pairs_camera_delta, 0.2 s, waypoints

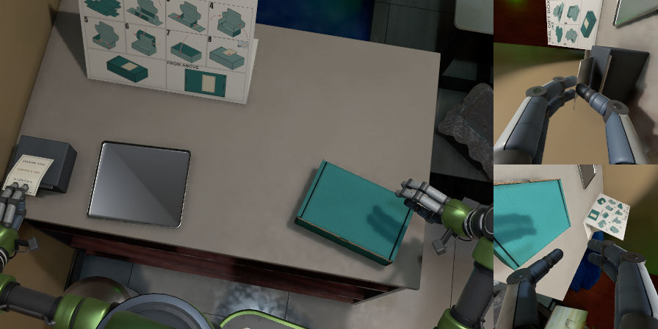R 334 68 1182, -69 -34 64, -41 -54 -73, 36, tips 0 -28 145, 12 26 146, -12 26 146. L -507 59 1275, 18 -91 37, -2 38 93, 0, tips 0 8 145, 12 -6 147, -12 -6 147. Base. Camera 1365, 0 -29 -96

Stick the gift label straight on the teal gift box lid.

R: position x=+0 y=+0 z=+1 grip=+1 thumb thumb_x=+0 thumb_y=+0 thumb_z=+0 index index_x=+0 index_y=+0 index_z=+0 middle middle_x=+0 middle_y=+2 middle_z=+0 | L: position x=+14 y=-9 z=-26 rotation rx=+0.2 ry=+0.1 rz=+0.1 grip=+1 thumb thumb_x=+0 thumb_y=-6 thumb_z=-2 index index_x=+0 index_y=+5 index_z=-2 middle middle_x=+0 middle_y=+5 middle_z=-2 | base forward=+0 left=+0 turn_left=+0.0
